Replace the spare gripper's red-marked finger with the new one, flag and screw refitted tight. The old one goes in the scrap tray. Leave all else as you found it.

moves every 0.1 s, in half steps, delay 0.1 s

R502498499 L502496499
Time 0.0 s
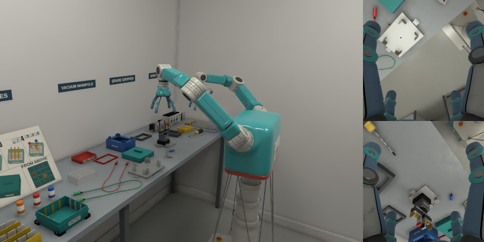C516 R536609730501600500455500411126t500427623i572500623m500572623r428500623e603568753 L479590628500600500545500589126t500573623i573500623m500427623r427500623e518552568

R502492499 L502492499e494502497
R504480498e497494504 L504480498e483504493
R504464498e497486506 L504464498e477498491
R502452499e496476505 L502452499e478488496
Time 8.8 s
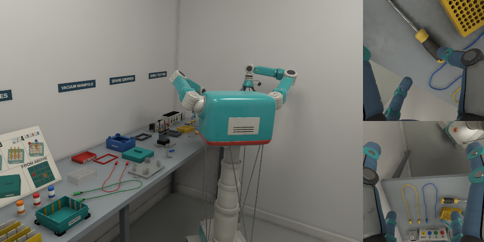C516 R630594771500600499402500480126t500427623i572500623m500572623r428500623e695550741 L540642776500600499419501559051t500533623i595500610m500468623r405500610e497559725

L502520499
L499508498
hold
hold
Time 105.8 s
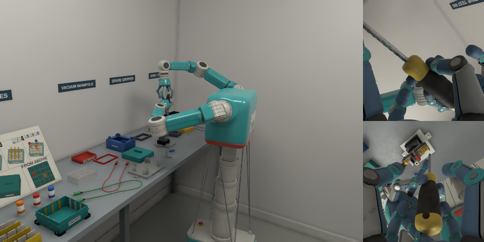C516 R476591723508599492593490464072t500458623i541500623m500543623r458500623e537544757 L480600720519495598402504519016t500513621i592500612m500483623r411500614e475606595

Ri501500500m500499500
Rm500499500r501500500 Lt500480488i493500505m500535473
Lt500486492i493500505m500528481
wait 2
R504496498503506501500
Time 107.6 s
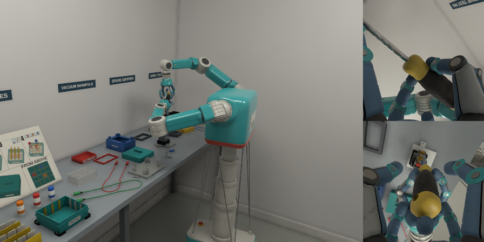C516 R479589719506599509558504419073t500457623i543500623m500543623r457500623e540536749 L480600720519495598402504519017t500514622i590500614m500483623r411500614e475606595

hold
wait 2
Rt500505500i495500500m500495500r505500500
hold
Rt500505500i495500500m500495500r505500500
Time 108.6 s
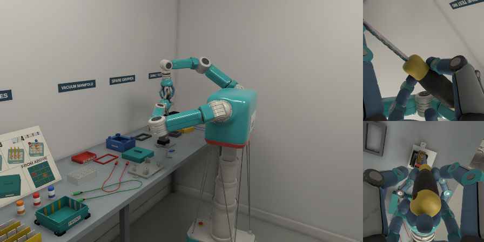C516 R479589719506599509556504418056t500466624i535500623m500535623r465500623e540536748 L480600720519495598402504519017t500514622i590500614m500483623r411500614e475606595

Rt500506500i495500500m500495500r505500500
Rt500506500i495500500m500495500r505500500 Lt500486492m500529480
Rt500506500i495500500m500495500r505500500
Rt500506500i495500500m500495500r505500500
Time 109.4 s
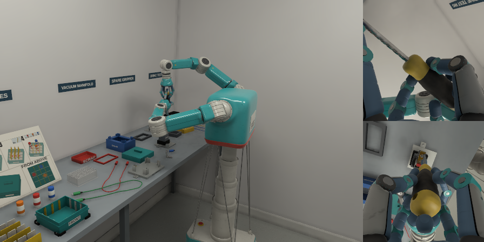C516 R479589719506599509556504418030t500481624i524500623m500524623r476500623e540536748 L480600720519495598402504519017t500514622i590500614m500483623r411500614e475606595

Rt500501499i495500500m500495500r506500500
Ri499500500m500500499r506500500
Rt500510495i489500495m500489495r510500495
Rt500523488i472500483m500472484r527500483
Rt500532478i459500468m500460470r539500468
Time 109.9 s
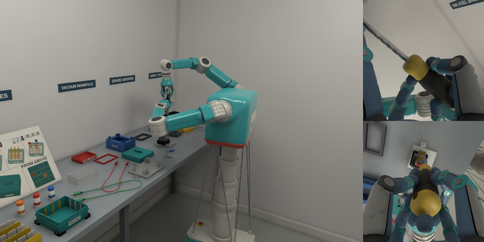C516 R479589719506599509556504418026t500482623i522500624m500522623r480500624e540536748 L480600720519495598402504519017t500514622i590500614m500483623r411500614e475606595

Rt500532475i458500464m500458465r540500464
Rt500532476m500459466r540500465
Rr539500466 Lt500483491m500532476
Lt500481488m500535472
Lt500479486m500537468
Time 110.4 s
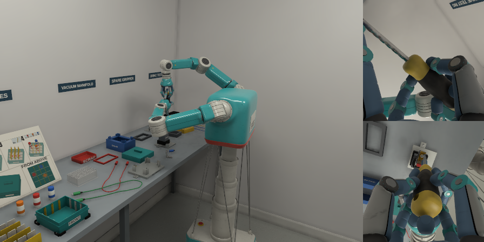C516 R479589719506599510556504418023t500485623i521500623m500521622r482500622e540536748 L480600720519495598402504519016t500513622i590500614m500484623r410500614e475606595

hold
hold
R504494500
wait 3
Lt500489494i497500502m500522487r502500502
Lt500499500i499500500m500501500r501500500
Lt500501500i499500500m500499500r501500500
L502498499t500503500i499500501m500498500
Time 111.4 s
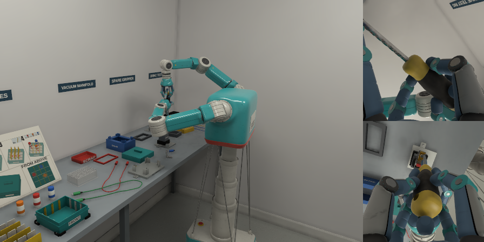C516 R479589719506599510556505418023t500485623i521500623m500521622r482500622e540536748 L480600720519495598402504519018t500514622i590500613m500482624r410500614e475606595

Lt500504499m500498499r499500500
Lt500509500i499500501m500494499r500500501
Lt500517501i502500498m500484499
Lt500519501i505500495m500481499r497500498
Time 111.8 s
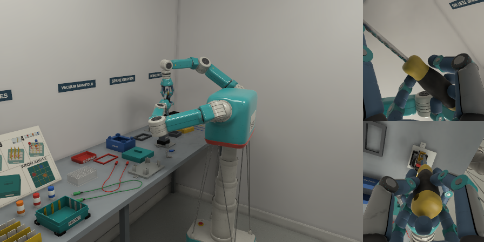C516 R479589719506599510556504418023t500485623i521500623m500521622r482500622e540536748 L480600720519495598402504519027t500519622i590500614m500478623r410500614e475606595

Lt500514501i507500494m500486500r497500497
Li505500496m500493500r497500497
Rt500531477m501459466 Lt500503500r495500495
Ri458500464m501459466
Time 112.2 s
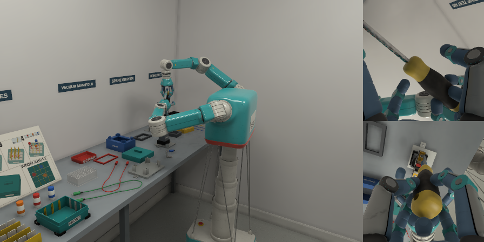C516 R479589719506599509556504418023t500485623i521500623m500521622r482500622e540536748 L480600720519495598402504519063t500538623i596500608m500461623r408500612e475606595

Rm501459466 L502496495
Rm502459466 L501498484r499500499
Rm502459466 L496498466
Rm502459466 L493500447
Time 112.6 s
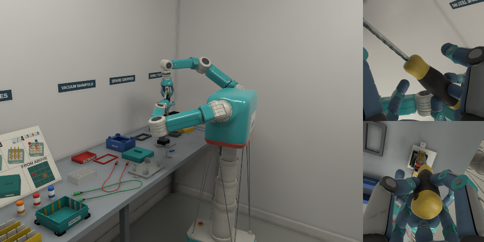C516 R479589719506599509556504418023t500485623i521500623m500521622r482500622e540536748 L480600718519495598402504519065t500539623i597500608m500461623r404500608e476606593

Rm502459466 L492498432
Rm502459466 L490498424
R505494506502506499500t501531477m502459466 L489494422
R509490518500514500500t501531477m502459466 L490492424
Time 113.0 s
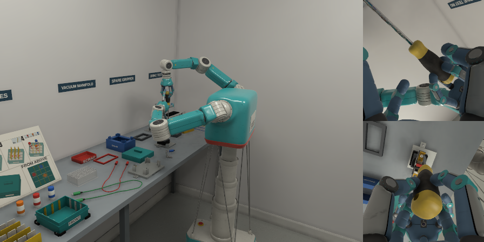C516 R479589719506599509556504418023t500485623i521500623m500521622r482500622e540536748 L478600705519495598402504519065t500539623i597500608m500461623r404500608e480607581

R516484539500528500500t501531477m502459466 L492490437
R523476565500546500500t501531477m502459466 L494490458
R530476583501564502500t501531477m502459466 L497494477
R537482591501580506500t501531477m502459466 L500496491
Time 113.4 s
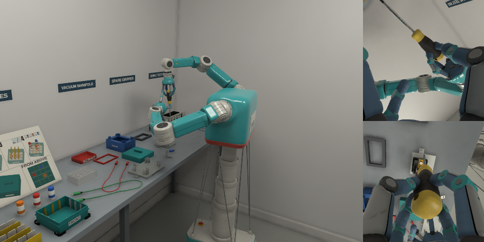C516 R482586727508599508538505408023t500485623i521500623m500521622r482500622e543533754 L475599691519495598402504519065t500539623i597500608m500461623r404500608e485607569

R540488594503592510500t501531477m502459466
R543492595501598511500t501531477m502459466
R542496593501600511500t501531477m502459466e567472551
R542498593501600511500t501531477m502459466e567476542
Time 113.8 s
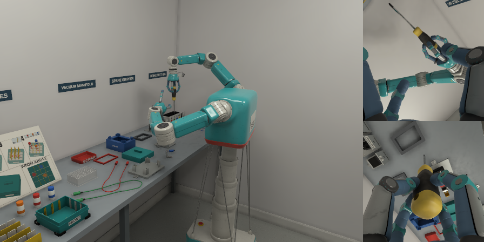C516 R491584747506600504473506404023t500485623i521500623m500521622r482500622e556527768 L475599690519495598402504519065t500539623i597500608m500461623r404500608e485607568

R541498587500596509500t501531477m502459466e563482539
R539500583499590507500t501531477m503459466e554488535
R531498567498574505500t501531477i458500463m503459466
R521498545499550503500t501531477m503459466
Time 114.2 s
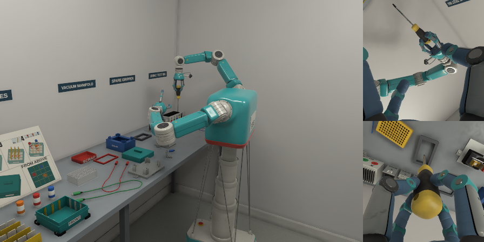C516 R499585766502600502416502446023t500485623i521500623m500521622r482500622e570523777 L475598690519495598402504519065t500539623i597500608m500461623r404500608e485607568

R512498523499528503500t501531477m503459466r539500467
R506498508t501531477m503459466
R504496503t501531477m503459466
Rt501531477m503459466
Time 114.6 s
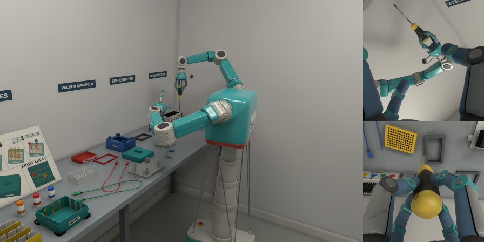C516 R502585773500600500405500468023t500485623i521500623m500521622r482500622e574522779 L475599690519495598402504519065t500539623i597500608m500461623r404500608e485607568

Rt501531478m503459466
Rt501531478m503459466
Rt501531478m503459466 Lt500501500
Rt501531477m503459466r538500467 Lt500505502i496500503m500495502r503500503
Rt501531477m503459466 Lt500516503i489500508m500484503r510500508
Rt501531477i457500462m503459466 Lt500525502i482500512m500474501r518500512
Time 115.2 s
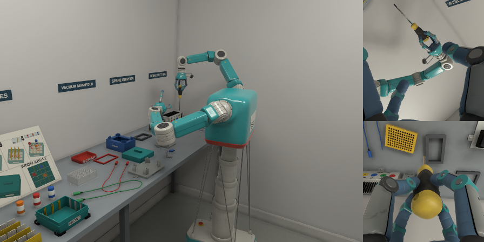C516 R502585773500600501405500468023t500485623i521500623m500521622r482500622e574522779 L475599690519495598402504519071t500542624i594500610m500458624r406500610e485607568

Rt501530477m503459466 Lt500526498i481500511m500473498r520500512
Rt501530477m503459466 Lm500481497
Rt501530478m503459466 Lt500510498i492500504
Rt501530478m503459466 Lt500504499
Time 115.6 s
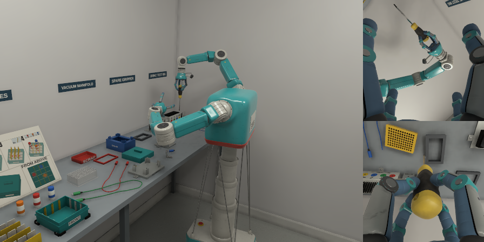C516 R502585773500600501405500468023t500485623i521500623m500521622r482500622e574522779 L475599690519495598402504519126t500570624i575500622m500430624r425500622e485607568

Rt501530478m503459466r538500468
Rt501530478m503459466 Lt500495500i495500500m500504500r505500500
Rt501530478m503459466 L503498501497500506500t500488500i488500500m500512500r513500500
Rt501530478m503459466 L502500504494500514500t500488500i488500500m500512500r512500500
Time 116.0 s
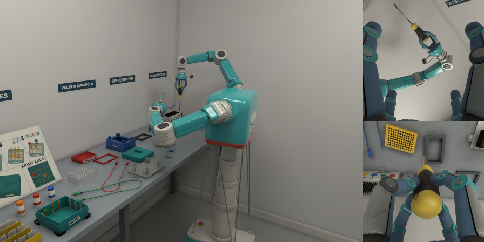C516 R502585773500600501405500468023t500485623i521500623m500521622r482500622e574522779 L475599690519495598402504519126t500570624i570500624m500431624r430500623e485607568

Rt501530478m503459466 L503502505492500527500t500491500i489500500m500511500r511500500
Rt501530478m503459466 L502506508486500539500t500494500i489500500m500511500r511500500
Rt501530478i457500461m503459466 L503506510483502545500t500495500i489500500m500511500r512500500
Rt501530478m503459466 L502506512482504548500t500495500i489500500m500511500r511500500
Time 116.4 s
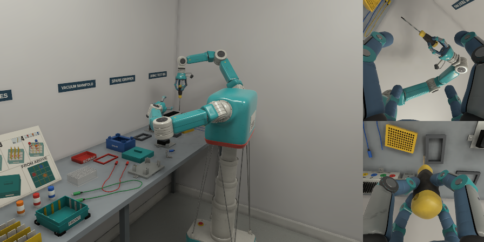C516 R502585773500600501405500468023t500485623i521500623m500521622r482500622e574522779 L475600692519507598403483520098t500557624i555500624m500446624r445500623e483600569

Rt501530478m503459466 L503506514482506548500t500494500i489500500m500511500r511500500
Rt501530478m503459466 L503506514481510546500t500493500i489500500m500511500r512500500
Rt501530478m503459466 L502506512481512546500t500492500i488500500m500511500r512500500
Rt501530478m503459466 L502506512482512548500t500491500i488500500m500512500r512500500
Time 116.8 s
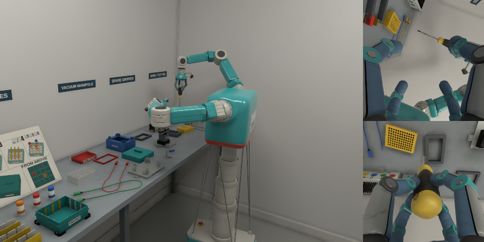C516 R502585773500600501405500468023t500485623i521500623m500521622r482500622e574522779 L475603695519527595416454530078t500549624i542500624m500458624r459500623e480587573

Rt501530478m503459466 L504506512481514546500t500491500i488500500m500513500r512500500
Rt501530478m503459466 L505506513480518544500t500489500i487500500m500513500r513500500
Rt501530478m503459466 L503506514480520544500t500488499i494500499m500506499r506500499
Rt501530478m503459466 L503506514480522544500t500487499i494500499m500506499r506500499
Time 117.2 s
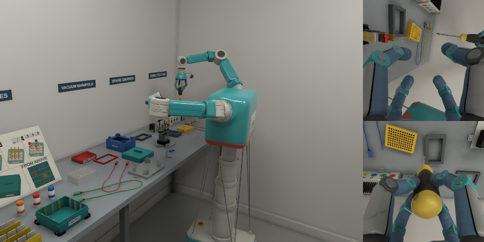C516 R502585773500600501405500468023t500485623i521500623m500521622r482500622e574522779 L476605698517545587441434546051t500537624i528500624m500473624r473500624e478576579

Rt501530478m504459466 L503506514481524542500t500489500i498500500m500502500r501500500
Rt501530478m504459466 L505506513480524540500t500494498i488500496m500512496r512500496
Rt501530478m504459466r538500469 L503506514480526540500t500498500i497500500m500502500r502500500
Rt501530478m504459466 L503506514479528538500t500494498i493500497m500508497r507500497
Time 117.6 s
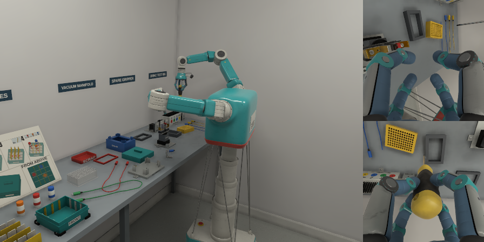C516 R502585773500600501405500468023t500485623i521500623m500521622r482500622e574522779 L476608701515562577473428564032t500525622i521500622m500480622r480500622e476570586

Rt501530478m504459466 L503508514480530535500t500485494i484500492m500517492r516500492
Rt501530478m504459466 L505506513480532535500t500500501i500500501m500500501r499500501
Rt501530478m504459466 L505506513479534534500t500496499i493500498m500506498r506500498
Rt501530479m504459466 L504506516478534532500t500506504i511500505m500488505r489500505
